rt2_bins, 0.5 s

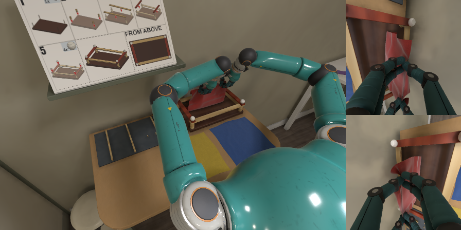R 629 -210 179, 51 2 -86, -86 -5 -51, 0, tips 0 -7 146, 12 4 148, -12 4 148. L 626 -78 179, 54 2 -84, 84 4 54, 0, tips 0 6 146, 12 -4 148, -12 -5 148. Base. Camera -29 322 719, 68 -24 -69, -36 -93 -3

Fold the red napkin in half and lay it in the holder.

0 110 127 110 127 155 128 255 128 128 128 128 128 128 128 128 128 109 127 108 127 156 128 255 128 128 128 128 128 128 128 128 128 128 128 128
